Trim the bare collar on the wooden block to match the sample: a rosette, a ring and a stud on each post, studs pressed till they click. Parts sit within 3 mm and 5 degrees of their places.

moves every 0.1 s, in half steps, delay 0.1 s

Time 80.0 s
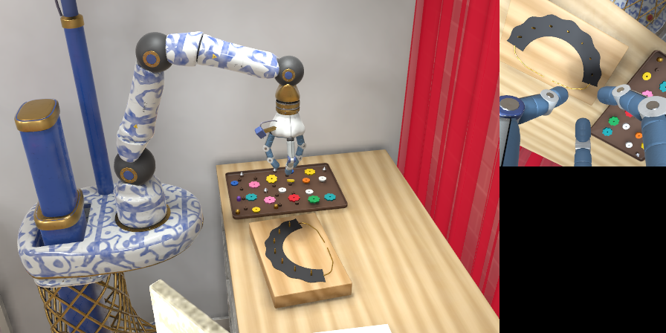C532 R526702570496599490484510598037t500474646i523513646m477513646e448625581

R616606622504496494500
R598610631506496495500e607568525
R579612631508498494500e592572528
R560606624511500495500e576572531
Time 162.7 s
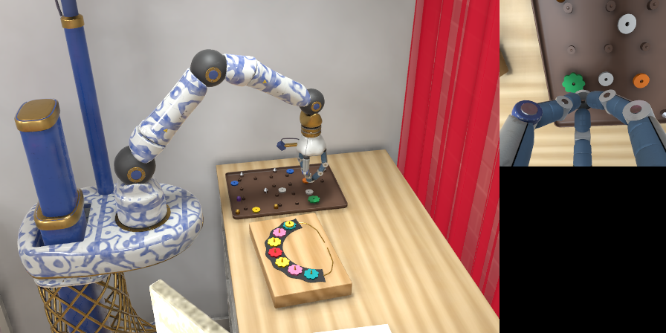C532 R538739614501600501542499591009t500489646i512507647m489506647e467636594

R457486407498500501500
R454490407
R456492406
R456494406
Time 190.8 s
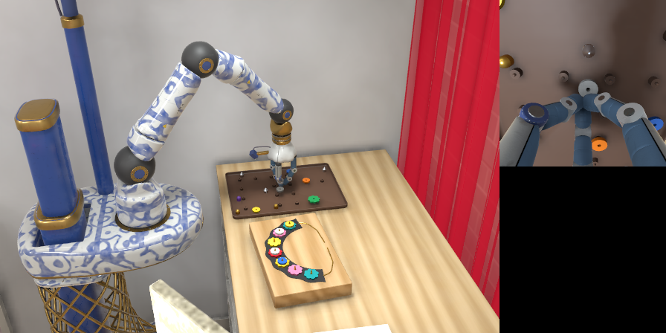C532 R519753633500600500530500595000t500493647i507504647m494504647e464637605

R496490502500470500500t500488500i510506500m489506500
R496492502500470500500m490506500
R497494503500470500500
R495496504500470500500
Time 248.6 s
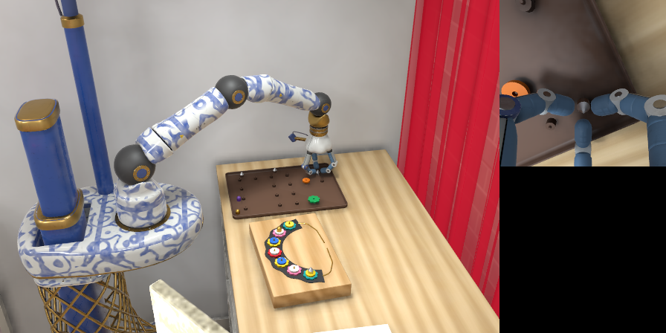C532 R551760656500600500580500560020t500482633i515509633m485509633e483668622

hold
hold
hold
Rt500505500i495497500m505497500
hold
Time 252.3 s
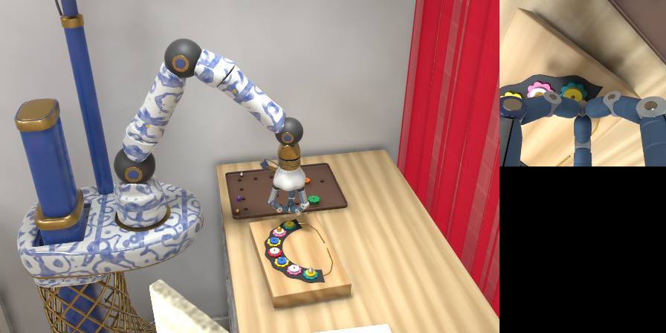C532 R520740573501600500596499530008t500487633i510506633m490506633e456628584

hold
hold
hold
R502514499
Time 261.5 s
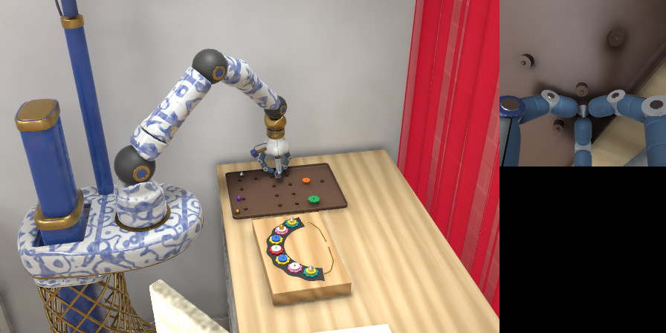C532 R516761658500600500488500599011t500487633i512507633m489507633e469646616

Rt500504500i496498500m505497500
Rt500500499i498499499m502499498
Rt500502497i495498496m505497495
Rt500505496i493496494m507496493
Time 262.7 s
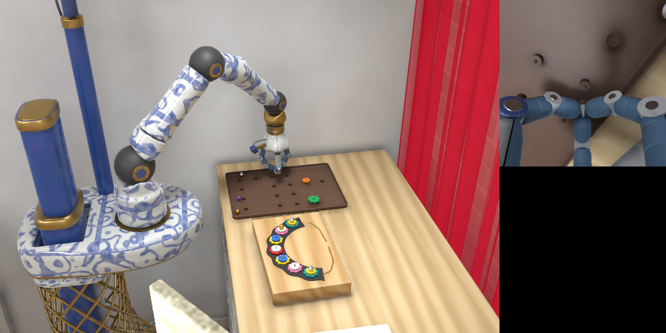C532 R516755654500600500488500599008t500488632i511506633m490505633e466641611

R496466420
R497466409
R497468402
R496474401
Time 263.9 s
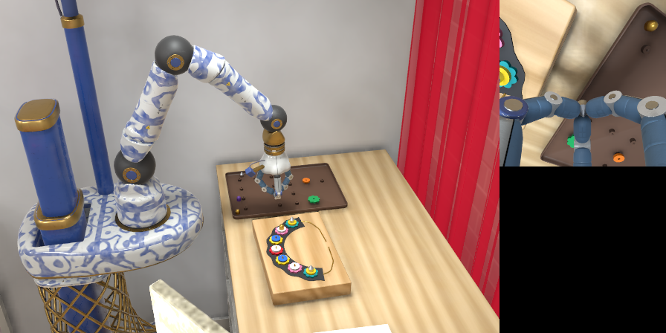C532 R512741592501600501488500599008t500488632i511506633m490505633e450625582

R497496398
R498498400
R496498407
R497498418
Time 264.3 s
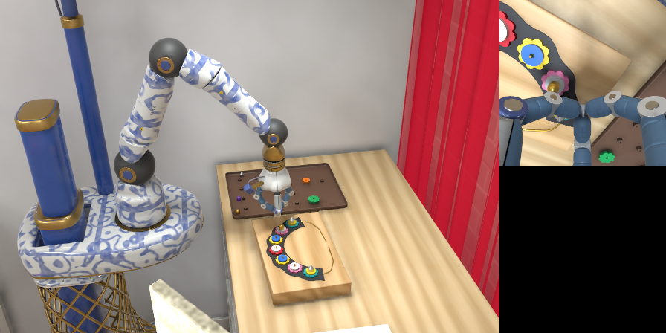C532 R511740570500600501488499599008t500488632i511506633m490505633e448625576

R498500435
R498500453
R499500474
Rt500505497i493495494m509497493
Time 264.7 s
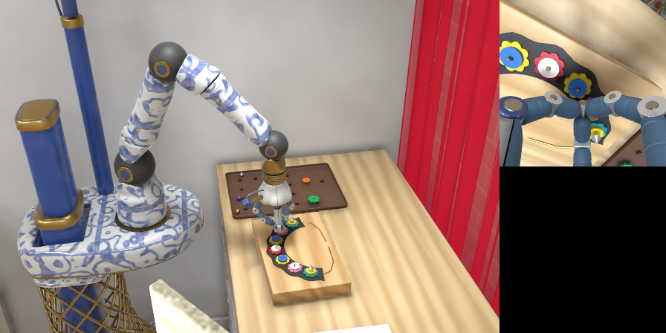C532 R510740557500600501488499599008t500488632i511506633m490505633e449626572

hold
R500498500
R500500500
R501514502
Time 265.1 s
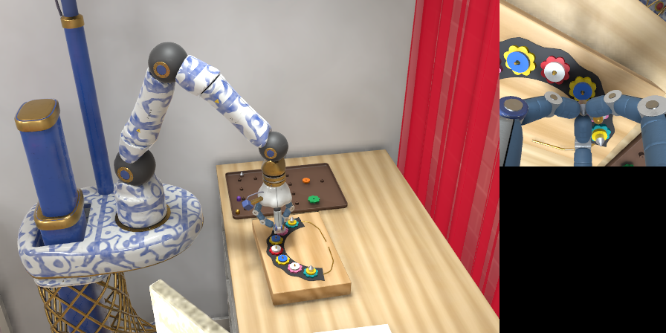C532 R510740556500600500488500599008t500488633i512505633m491506633e449626572

R501528502
R501526502
R500520500
R500514500i491496494m507496495
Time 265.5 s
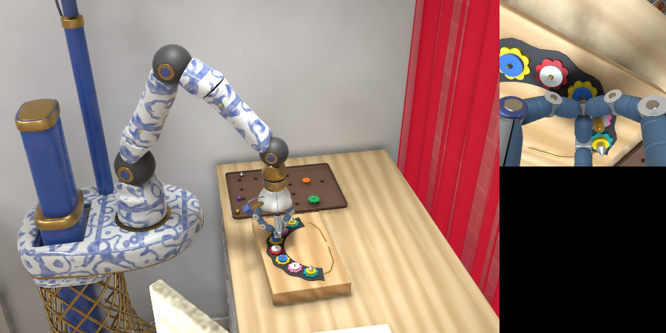C532 R510745557500600500488500599008t500488633i512505633m491506633e452627571

R503510501
hold
R500504500
hold
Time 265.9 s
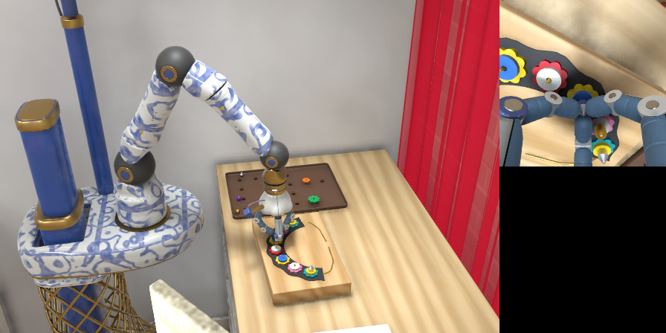C532 R510747557500600500488500599008t500488633i512506633m491506633e453628571

hold
hold
R500504500
R500510500
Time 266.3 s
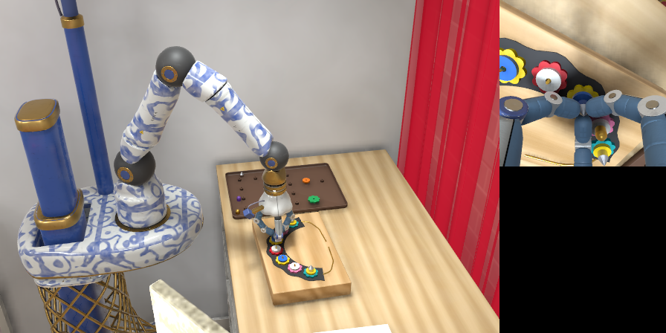C532 R510748557500600500488500599008t500488633i511506633m491506633e453628571

R500514500
R498520501
hold
R501516502
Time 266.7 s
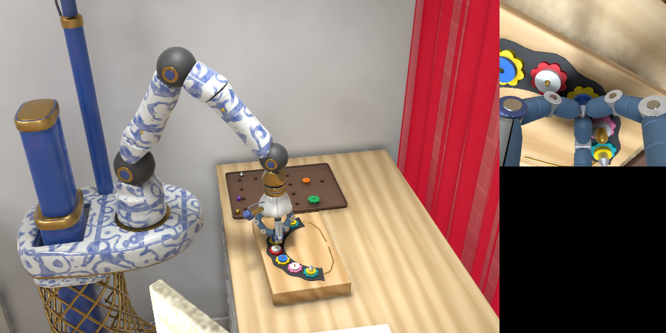C532 R510749557500600500488500599009t500488632i512506631m490506631e454628571

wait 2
R500508500t500503499i496498498m504498498
R500500500t500501500i499500500m501500500
R500498500t500499500i501500500m499500500
R500496500t500498500i502501500m498501500
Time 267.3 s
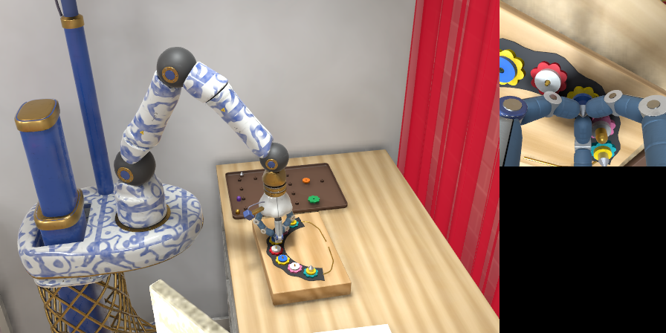C532 R510748557500600500488500599009t500488632i512506632m490506632e454628571

R498486501t500497500i503501500m497501500
R497474503t500496500i503502500m496502500
R492470517500494500500
R486472535500490500500
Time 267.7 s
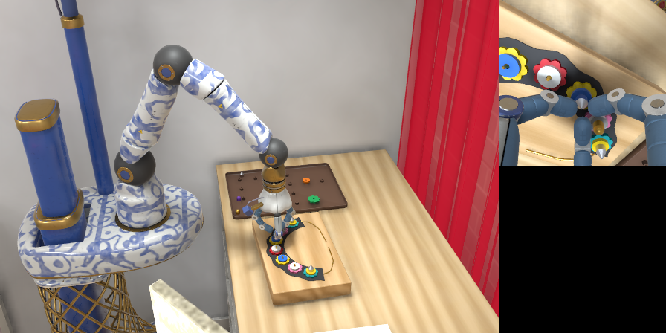C532 R509744558500600500486500599016t500484632i515507632m487507632e450626572

R476484562500484500500i500501501m498501501
R467496581500478500500i500501501
R463504588500476500500t500499501
R463508590501476502500
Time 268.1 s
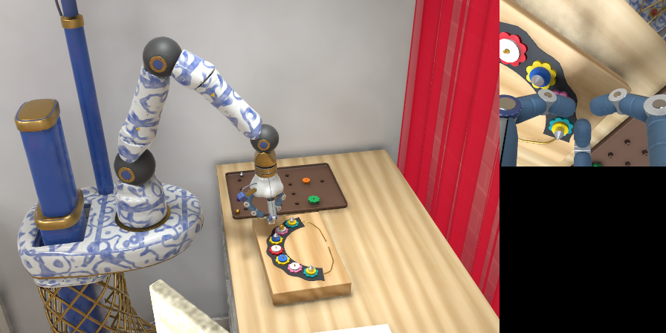C532 R504742572501600500474500597018t500483632i515508633m485508632e445624576

R463510590501476502500
R463512590501476502500
R463516590501476502500
R464518589502478499500
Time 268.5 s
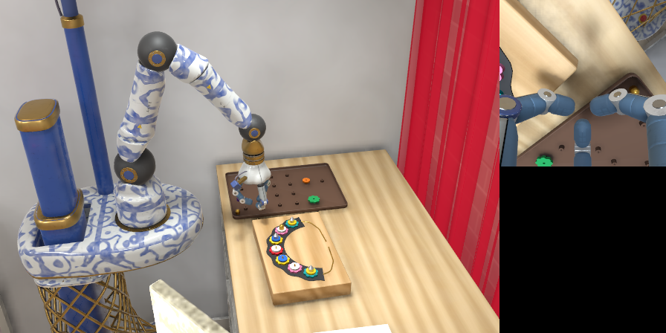C532 R495745594500600499455501589019t500482633i515508633m485508633e441622583

R463522588502478499500
R463524586501476502500
R466524580501478502500
R472524568503482501500
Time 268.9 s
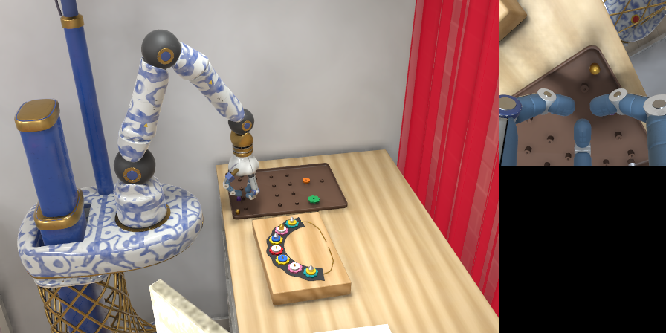C532 R488750613500600499440501580019t500482633i515508633m485508633e444623589

R476522553503484501500
R484518541502488499500
R490510522
hold
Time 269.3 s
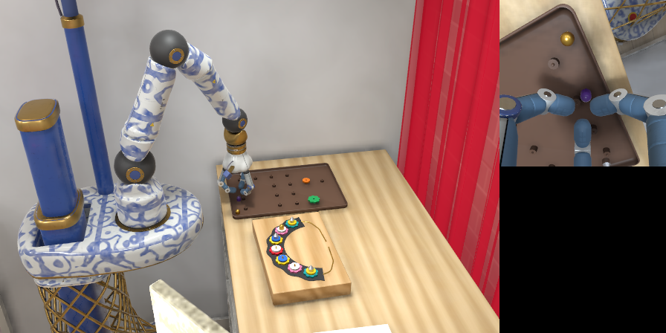C532 R484754622500600499433501575019t500482633i515508633m485508633e447625592

hold
hold
R500506500t500503500i497499500m503499500
R500514500t500505500i496498500m504498500
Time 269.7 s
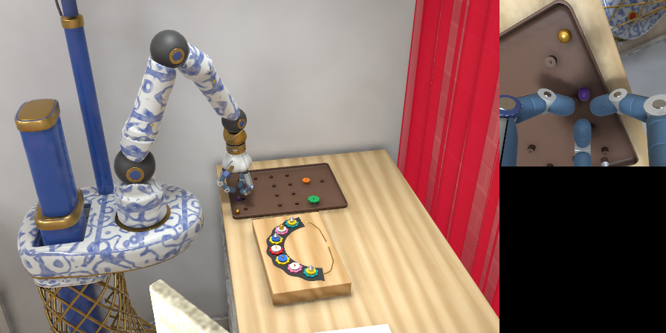C532 R484754622501600500434500575019t500482633i515508633m485508633e447625593

R500514500t500505500i495498500m504498500
R499508498t500505500i496497500m504497500
R499512498t500505500i496497500m504497500
R500518500t500505500i496497500m504497500
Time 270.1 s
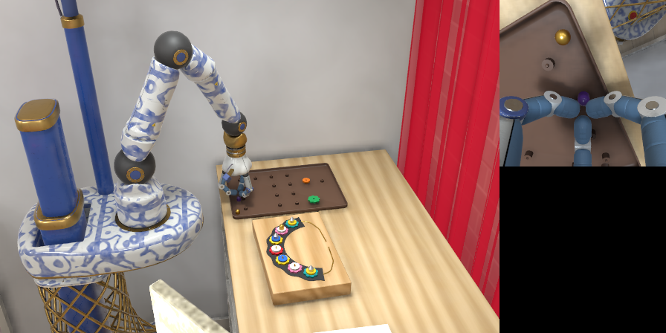C532 R484757622500600500434500575008t500489633i510506633m489506633e449626593

R501514502t500505500i495498500m505498500
R500506500t500505500i495498500m505498500
Rt500502498i498499498m502499498
R500502500t500504497i495497496m505497496
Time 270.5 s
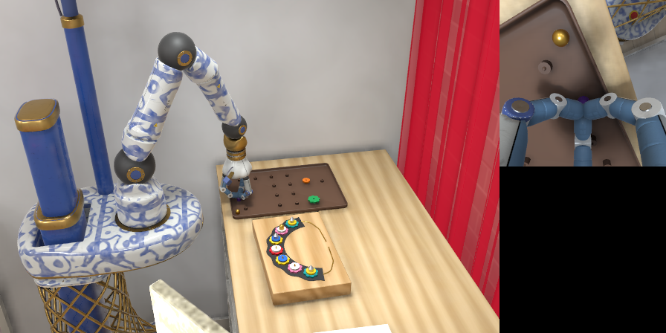C532 R484759622501600500433500575000t500493634i507504634m493504634e451627594

Rt500506496i492495494m508495494
Rt500507496i491494494m509495494
hold
R506502493i493496495m508495494
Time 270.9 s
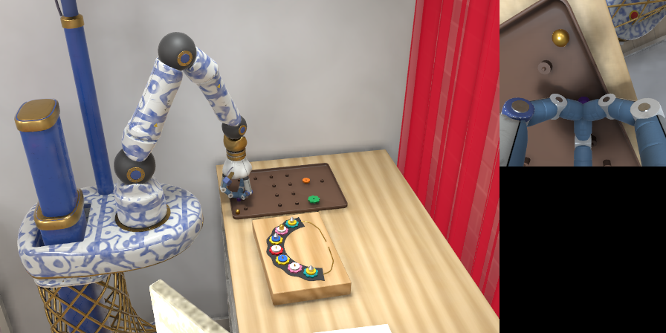C532 R484759622501600500433500575000t500493633i505503633m493504633e452627594

R513502485i492495494m509495493
R518502481
R520502477
R521502475e508502494
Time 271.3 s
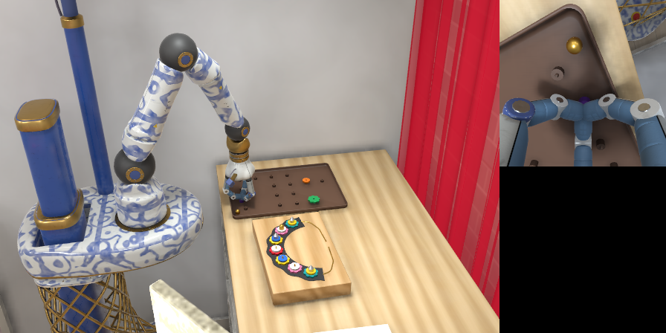C532 R488759619500600500433500575000t500494633i505504632m494504633e453627592

R522502476e506502495
R519500480e508502494
R516500482e507502492
R508498490m508495494e502500495
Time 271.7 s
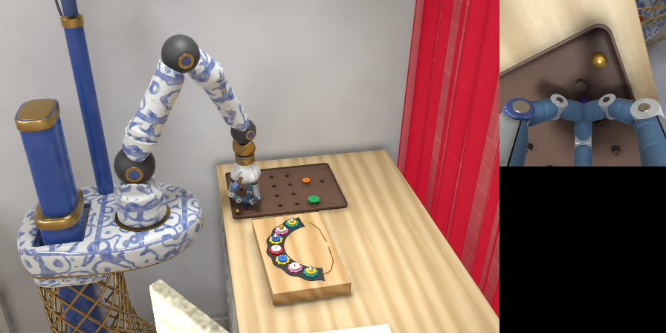C532 R491759614500600500433500575000t500494633i505504632m494504633e454628591

R503494497e497500497
Rt500506496e496498500
hold
hold
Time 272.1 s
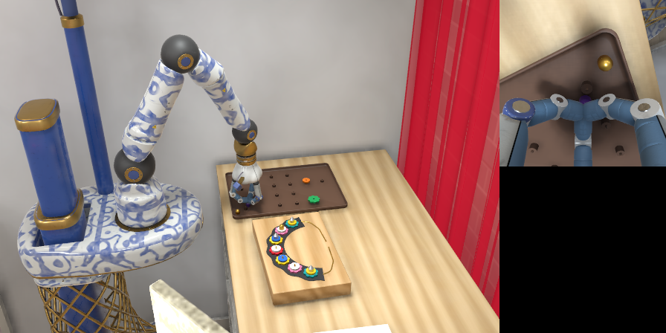C532 R492759614500600500434500575000t500494633i505504632m494504633e454627590

Rt500505496i494496495m507496494
Rt500498498i500500498m501499497
Rt500490500i508504500m493503499
Rt500488500i510506500m490505500
Rm492505501
Ri505503501
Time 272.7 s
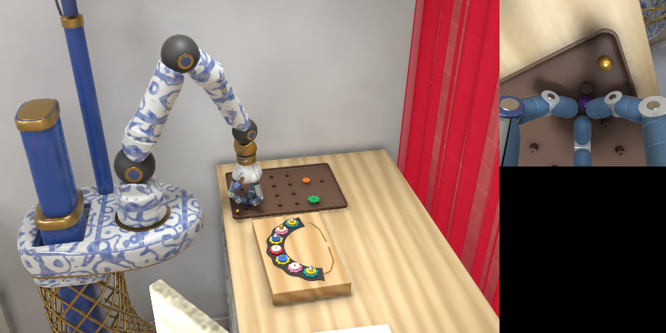C532 R492759614500600500433500575017t500483632i514508632m486508632e454627590

Rt500499500
hold
R500506500
R498514501
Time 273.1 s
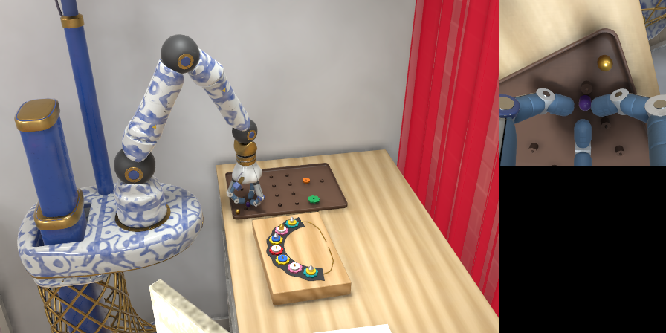C532 R492759614500600500433500575021t500482632i515509633m484509633e454628591

R496516502
hold
hold
hold
